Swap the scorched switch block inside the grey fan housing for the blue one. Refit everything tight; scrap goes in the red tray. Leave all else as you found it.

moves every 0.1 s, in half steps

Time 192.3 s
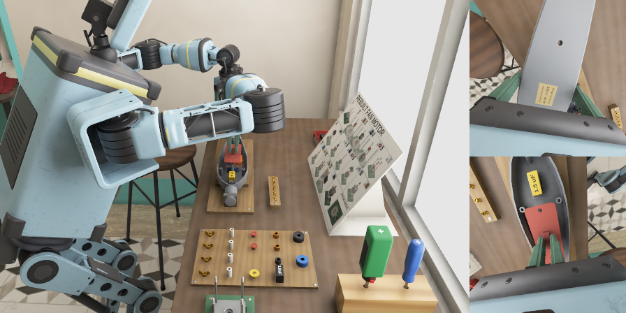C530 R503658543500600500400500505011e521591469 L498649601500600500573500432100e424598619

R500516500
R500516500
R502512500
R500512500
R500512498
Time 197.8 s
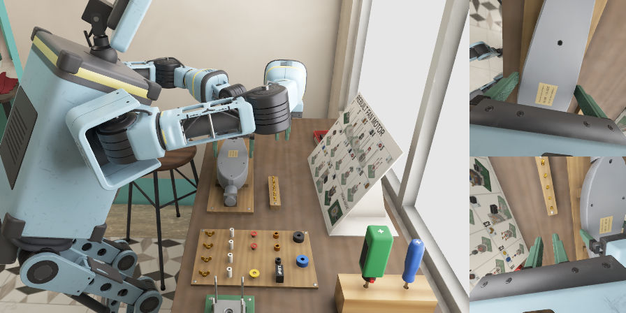C530 R542642533500600500400500505020e522585458 L503666546500600500600500496110e444607595

R492524487 L500480500
R486538478 L500466500
R483546470 L496456501
R478558467 L479446506
R478566465 L456442513
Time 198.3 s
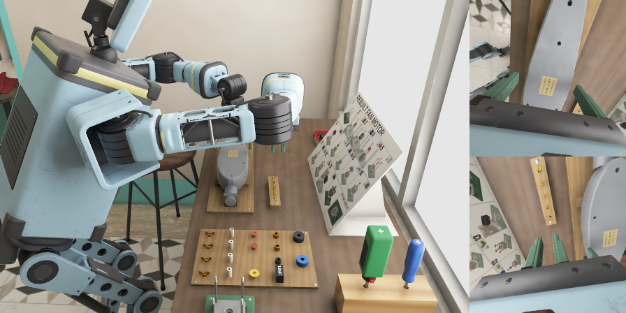C530 R539652527500600500400500505020e523590452 L501656546500600500600500496110e443602597

R483570472 L427452524
R489566484 L406470530
R495558493 L394482532
R498544498 L392490532
R500532500e501510504 L392496532
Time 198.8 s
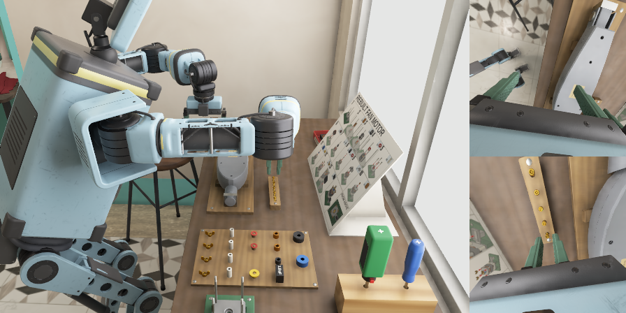C530 R536668523500600500400500505020e524598448 L476648553501600500600499496110e430599614

R500526500e501504504 L392502532e433498560
R500518500 L401504528
R500510500500500500480 L415504524
L432506519
L450504514
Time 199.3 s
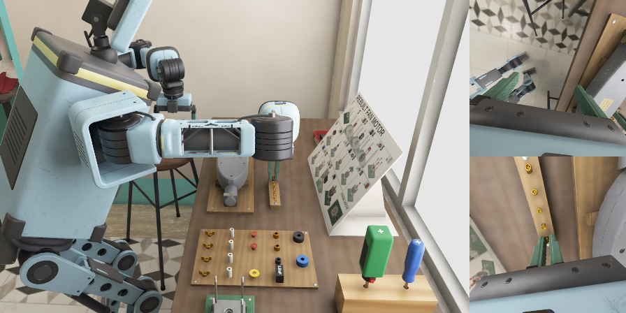C530 R536673523500600500400500505008e524599449 L452649560500600500600500496110e414599626

L473502507
hold
L500502500
hold
hold
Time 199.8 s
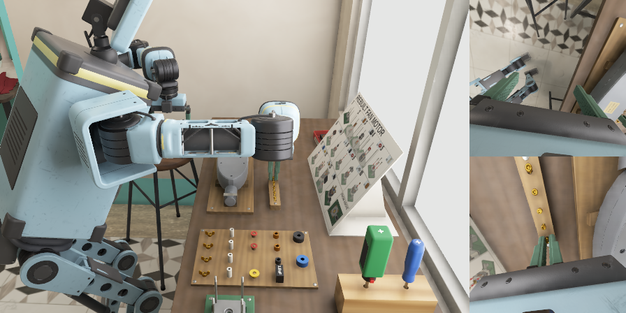C530 R536673523500600500400500505008e524599449 L448649561500600500600500496110e411600628

hold
R500494500
R500486500
R500474502
R498462502
R494448511
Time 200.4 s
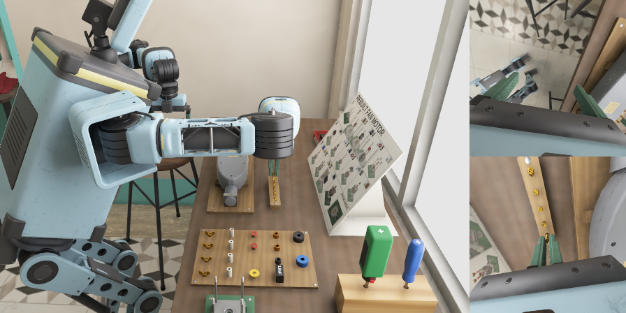C530 R536667523500600500400500505008e524596448 L449649561500600500600500496110e411600628

R486442525
R474442549
R464448567
R458458578
R455468582e488480575
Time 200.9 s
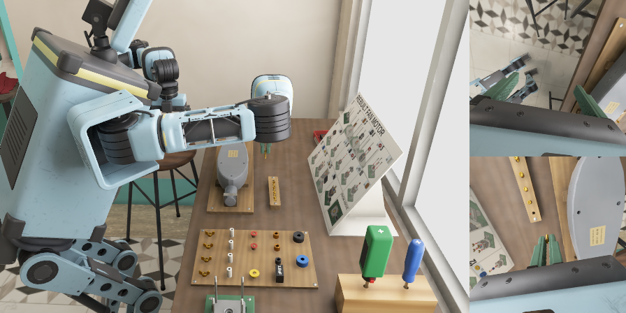C530 R528653536500600500400500505008e523591460 L449649561500600500600500496110e411600628

R453476585e483482582
R451482585
R451490585 L500500500
R453496585
R453500587
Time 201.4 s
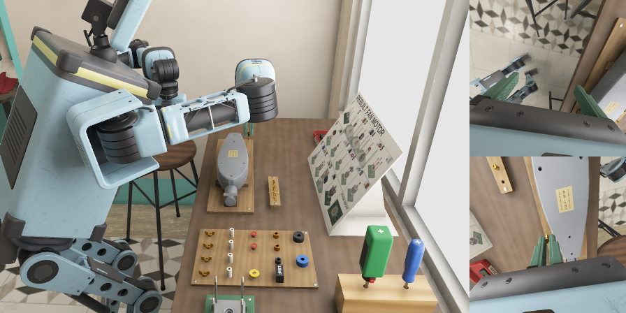C530 R515649559500600500400500505008e517588483 L449649561500600500600500496110e411599628

R453506583
R459510572
R469514556
R480512538
R488508524
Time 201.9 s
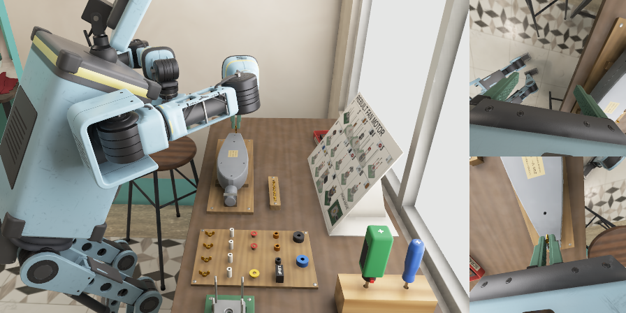C530 R505652576500600500400500505008e507591500 L449649561500600500600500496110e411599628

R494504511
R497502505
hold
hold
R500508498
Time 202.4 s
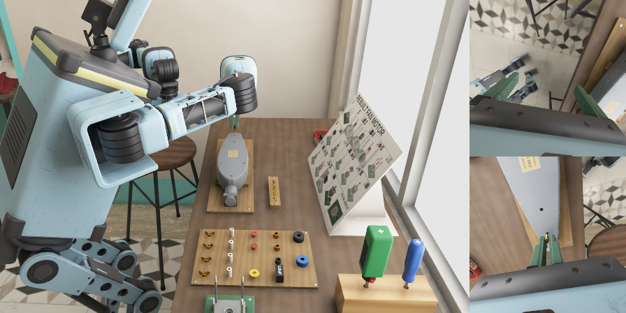C530 R504652578500600500400500505008e506592501 L449649561500600500600500496110e411599628

R498514498
R500516500
R500514500
R500518500
R502522500
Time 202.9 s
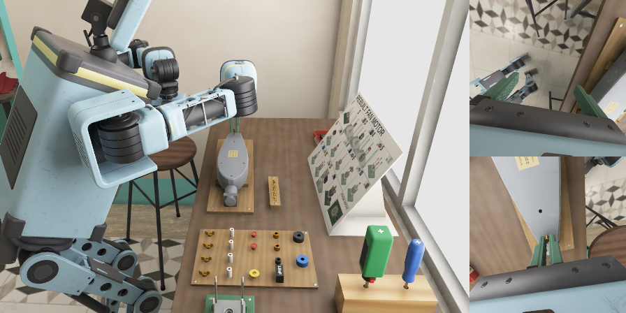C530 R504657578500600500400500505008e506594501 L449649561500600500600500496110e411599628

R502520500
R500514500
R500506500
R500502500
hold
hold
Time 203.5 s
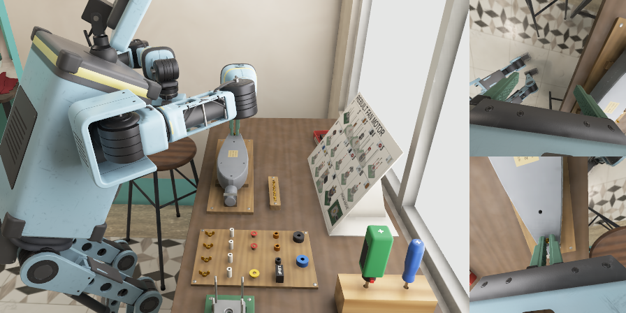C530 R504660578500600500400500505008e506596501 L449649561500600500600500496110e411599628

R500500500500500500512
hold
hold
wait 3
R500488500
R501476496
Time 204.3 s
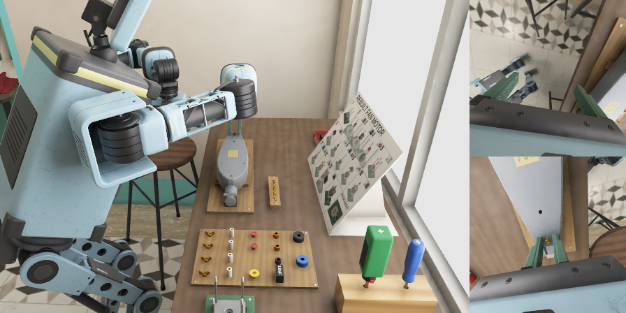C530 R504659578500600500400500505020e506595501 L449649561500600500600500496110e411599628

R509468480
R520472460
R532478436e538474437
R541486418
R546494409
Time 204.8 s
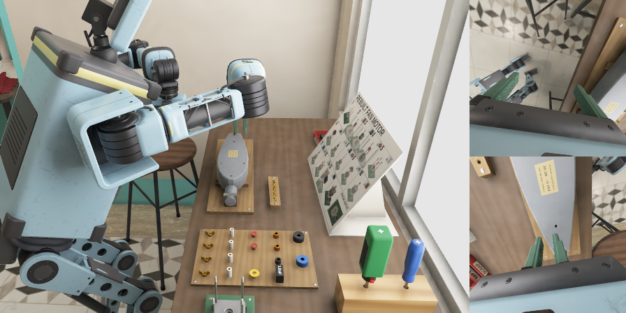C530 R511652565500600500400500505020e514590488 L449649561500600500600500496110e411599628

R546500407
R546506407
R546510407
R544514410
R544520410
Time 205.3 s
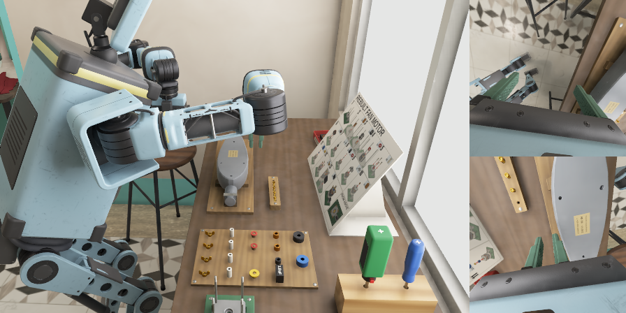C530 R523654540500600501400500505020e522590463 L449649561500600500600500496110e411599628

R544526410e509508417
R542532412e503506420
R538538423e501514431
R532546436
R521548456
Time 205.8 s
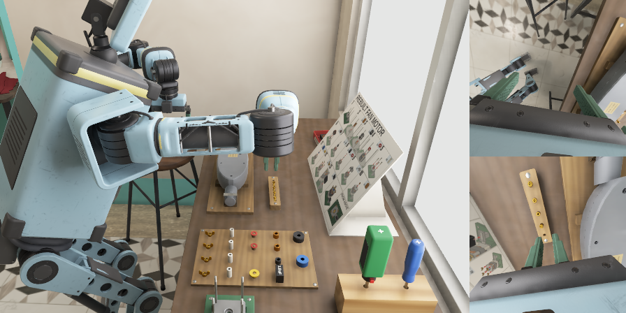C530 R534664519500600500400500505020e524594444 L448649561499600500600501496110e411600628

R513540478 L500498500500502498500
R504538489
R502528498
R500518500
R500510500
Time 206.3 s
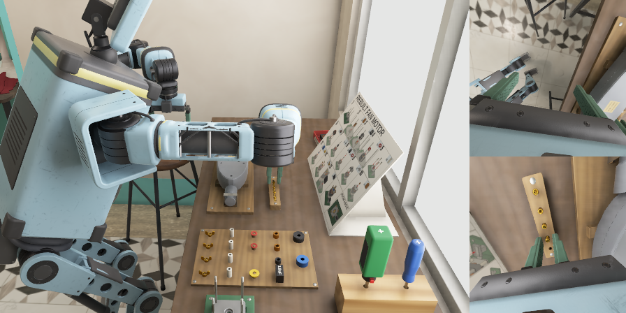C530 R536672515500600500400500505020e524598442 L449649561500600500600500495110e411600628

R500504500
hold
R500500500500500500480
hold
hold
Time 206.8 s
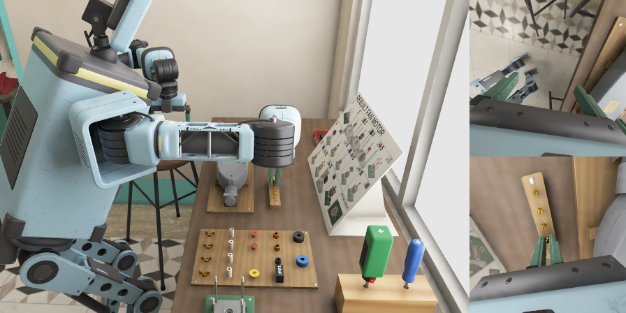C530 R536673515500600500400500505008e524598442 L448649561500600500600500495110e411600628

hold
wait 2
R500494500
R500486500
R500474500
R498462502
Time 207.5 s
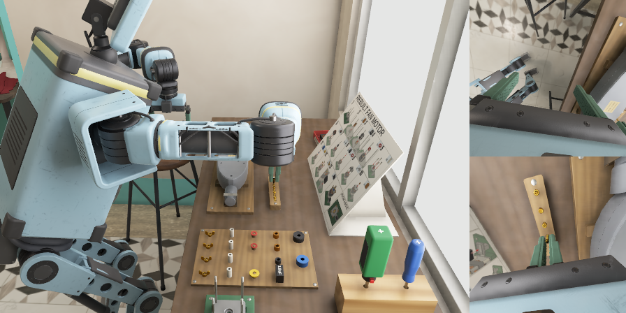C530 R536669515500600500400500505008e523597441 L449649561500600500600500495110e411600628

R492448513
R483436529
R468436552e501466542
R457444570e500466561
R449456581e497472580
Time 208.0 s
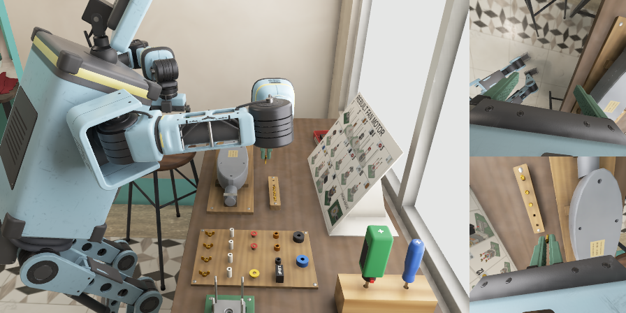C530 R528653528500600500400500505008e523590449 L448649561500600500600500495110e411600628

R444468588
R442480591
R442490589 L500502500
R442494591
R444502588
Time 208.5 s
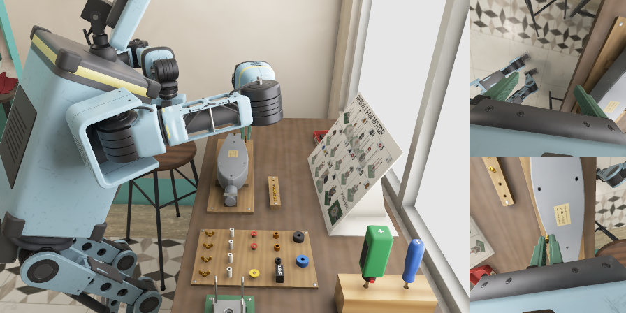C530 R512649552500600500400500505008e520587473 L449649561500600500600500495110e411599628

R452510575
R463514559
R474514541
R484510525
R492504511
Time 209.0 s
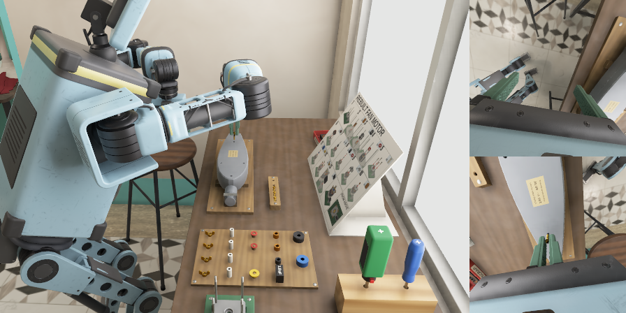C530 R504652564500600500400500505008e514590488 L449649561500600500600500495110e411599628

R499502504
hold
hold
R500506500
R500512500
R500516498
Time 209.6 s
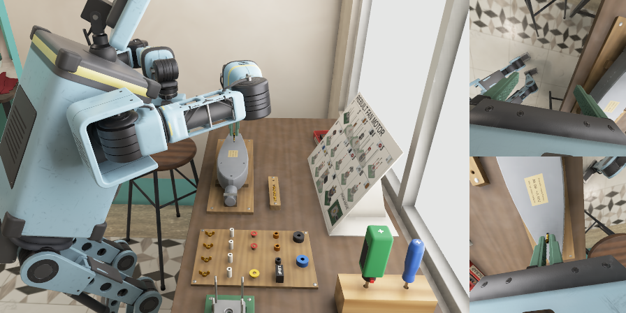C530 R504653564500600500400500505008e514591488 L449649561500600500600500495110e411599628

R500516498
R500520500
R500522500
R500520500500500498500
R500512500
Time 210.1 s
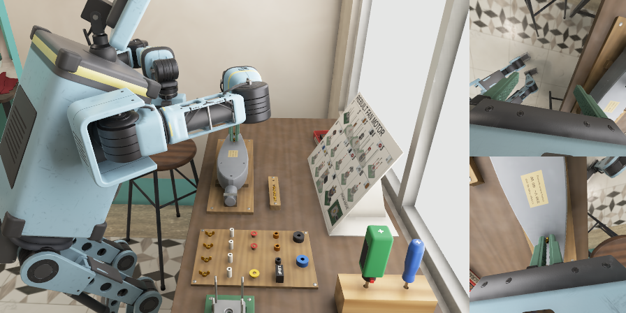C530 R504659564500600500400500505008e514593489 L449649561500600500600500495110e411599628

hold
R500502500
hold
hold
R500498500500500500512
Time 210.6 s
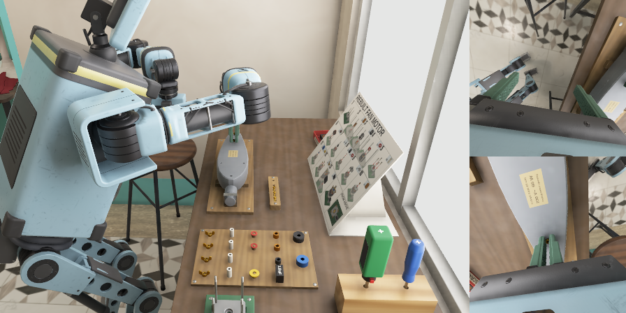C530 R504660564500600500400500505008e514594489 L449649561500600500600500495110e411599628

hold
hold
hold
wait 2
R500490500
R502478498
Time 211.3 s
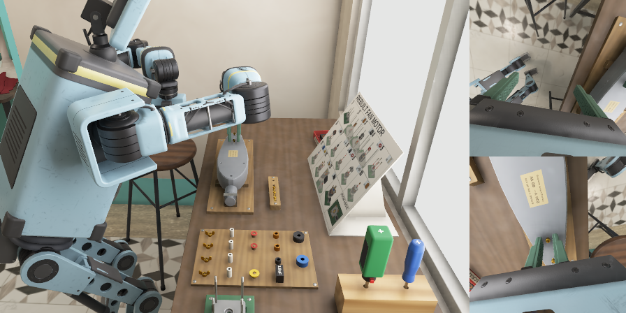C530 R504658564500600500400500505020e514593489 L449649561500600500600500495110e411599628

R511468480
R523468458
R540476433
R548488413
R555498404
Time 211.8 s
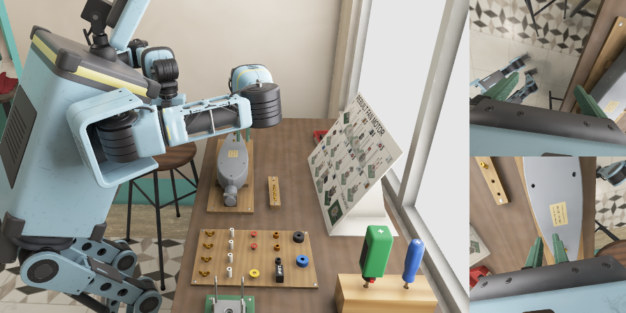C530 R513652548501600500400501505020e520590475 L449649561500600500600500495110e411599628

R555506402
R553512402
R553518402
R553524406
R550532409
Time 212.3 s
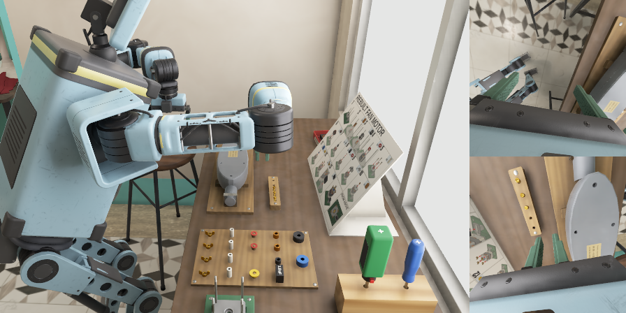C530 R528656522501600500400501505020e524592448 L449649561500600500600500495110e411599628

R545542418500500502500
R539550431
R527550453
R514546473
R505538491
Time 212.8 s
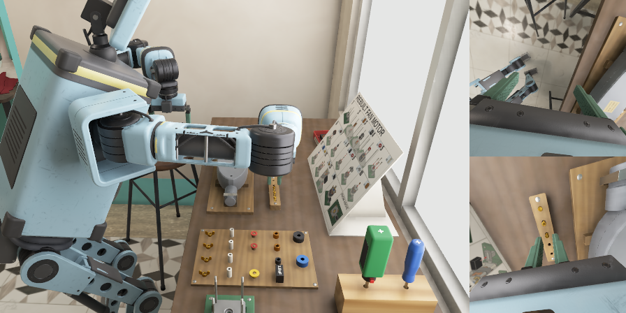C530 R535669509500600500400500505020e522598434 L449649561500600500600500495110e411599628

R502528498
R500518500
R500510500
hold
hold
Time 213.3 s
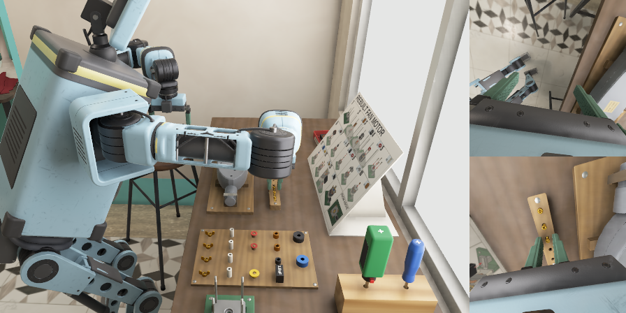C530 R535673509500600500400500505020e522601434 L449649561500600500600500495110e411599628

R500500500500500500480
hold
hold
hold
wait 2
R500494500e502506500
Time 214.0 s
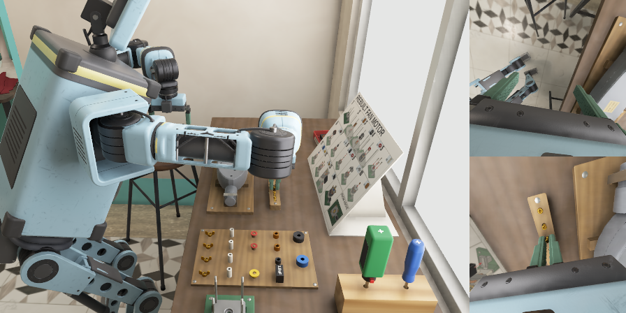C530 R535673509500600500400500505008e522601434 L449649561500600500600500495110e411599628

R500486500
R500474500
R500458502
R492450503
R485440509
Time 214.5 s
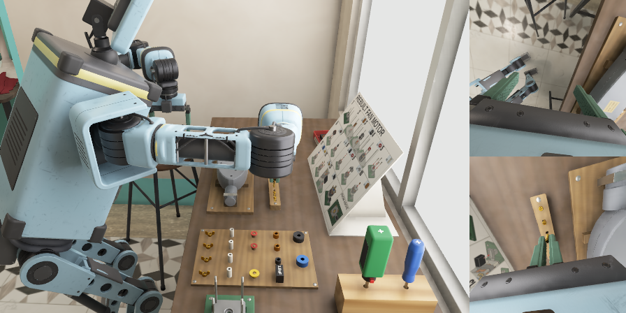C530 R535664509500600500400500505008e522598433 L449649561500600500600500495110e411600628

R466436516
R447438525
R432450531
R425462535e504474534
R419478536498500500500
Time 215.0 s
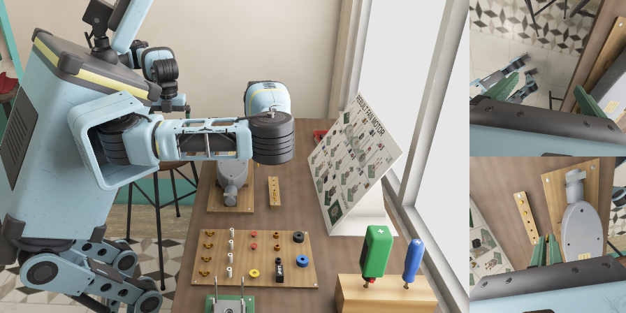C530 R520650515500600500400500505008e523592438 L449649561500600500600500495110e411600628

R417488538
R415500538
R419506536
R430514530
R445516525
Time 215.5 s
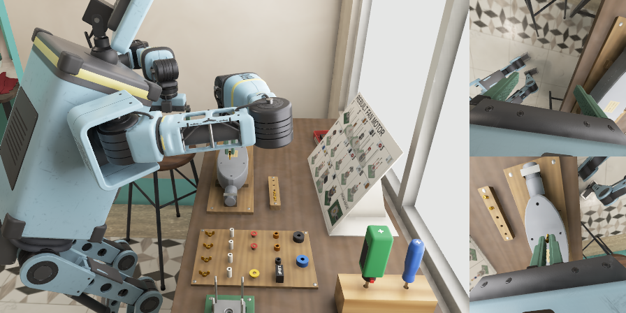C530 R499650525500600500400500505008e524591452 L449649561500600500600500495110e411600628

R462514518
R477510510e499498518
R490506504
hold
hold
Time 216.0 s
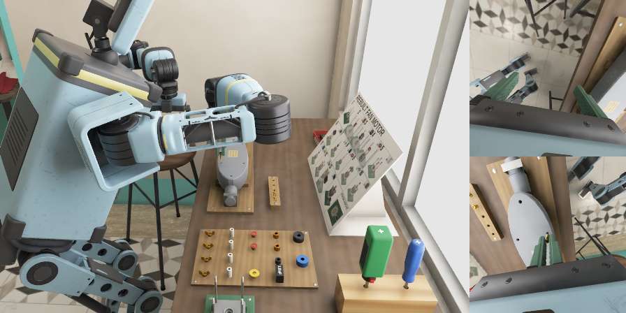C530 R493652527500600500400500505008e523591457 L449649561500600500600500495110e411600628

R500500500
R500502500
R500508500
R500514500
R500516500
R500516500502500498500
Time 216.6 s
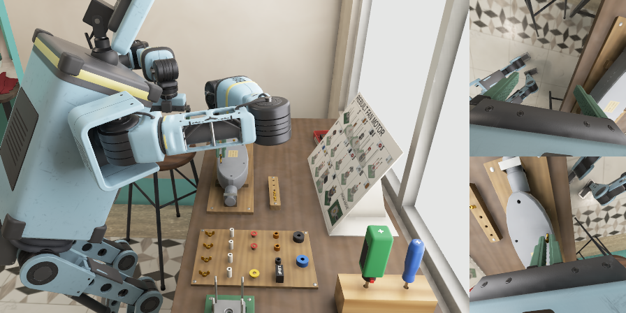C530 R493654528500600500400500505008e523592457 L449649561500600500600500495110e411600628

R500520500
R500522500500500500500
R500518500
R500512502
R500508502
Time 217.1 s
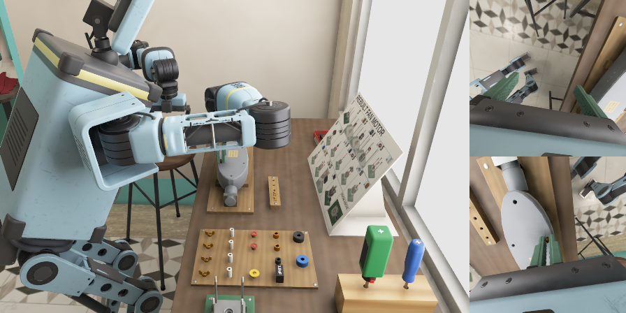C530 R493659528500600500400500505008e524595458 L449649561500600500600500495110e411600628

hold
R500500500
hold
R500500500500500500512
hold
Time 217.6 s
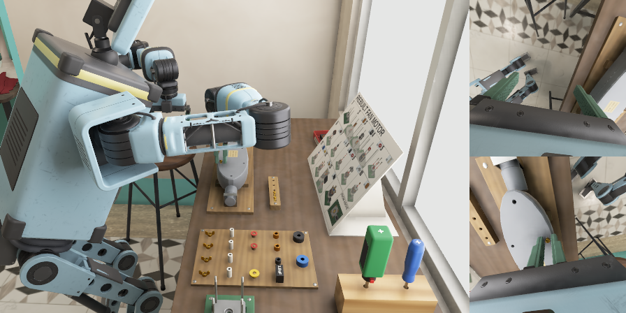C530 R493660528500600500400500505019e524595458 L449649561500600500600500495110e411600628

hold
hold
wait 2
R500488500
R502474500
R511464492
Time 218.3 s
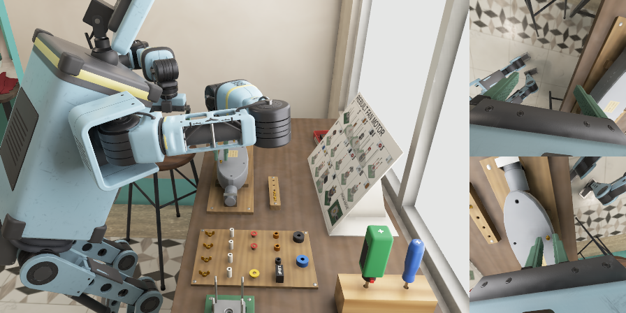C530 R493656527500600500400500505020e524594457 L449649561500600500600500495110e411600628

R526462484
R550470470
R568482458e499488433
R577496451
R577506451
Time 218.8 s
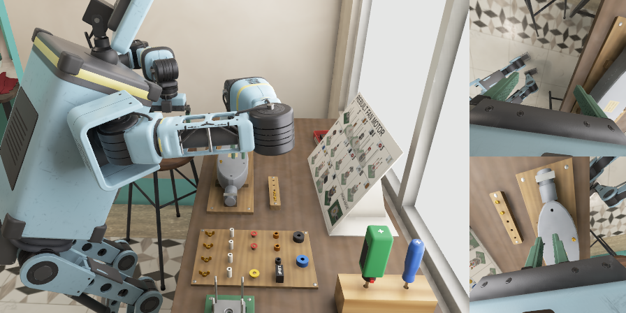C530 R509651518500600500400500505020e523591444 L449649561500600500600500495110e411600628

R577518451
R577522453500500500500
R575532453
R570540456
R561548464e493516473
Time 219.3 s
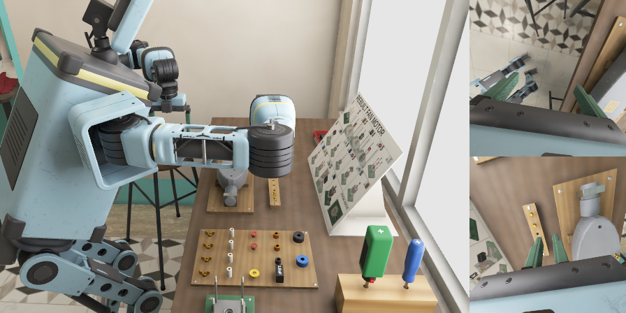C530 R529659505500600500400500505020e521596430 L449649561500600500600500495110e411600628

R548552470e495514481
R531550481
R514544490500500500500
R506534497
R500526500
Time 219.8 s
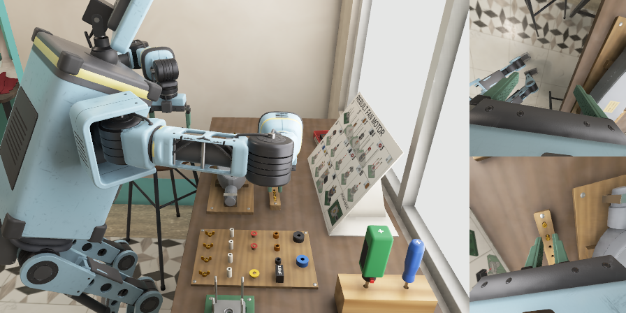C530 R535671502500600500400500505020e521600427 L449649561500600500600500495110e411600628

R500518502
R500510500
R500504500
hold
R500500500500500500480
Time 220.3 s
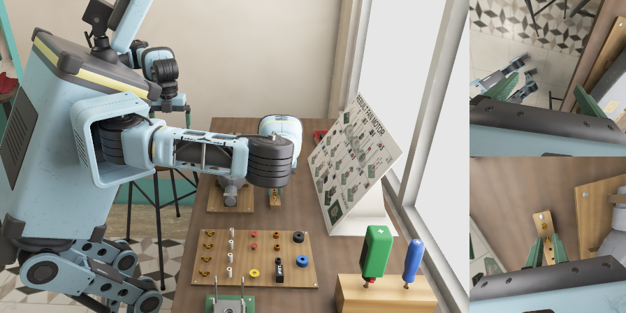C530 R535673502500600500400500505020e521601428 L449649561500600500600500495110e411600628

hold
hold
hold
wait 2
R500494500
R500486500
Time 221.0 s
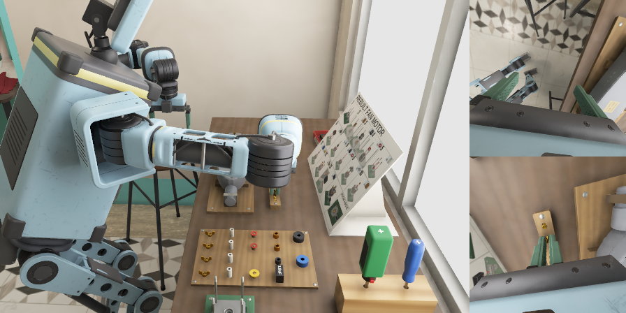C530 R535672502500600500400500505008e521601427 L449649561500600500600500495110e411600628

R500474500
R498462502
R491446510
R481436519
R464436540e507466531
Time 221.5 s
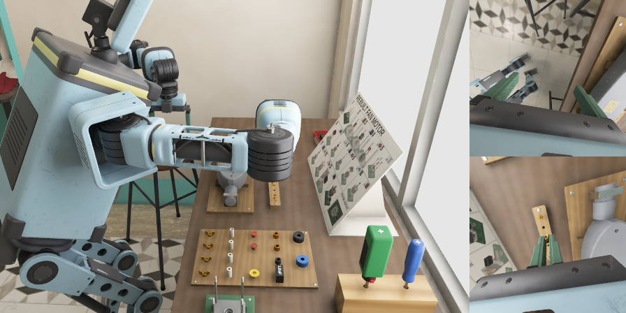C530 R532659505500600500400500505008e521597428 L449649561500600500600500495110e411600628

R447444559
R434462570
R431478574
R440492565
R452500551
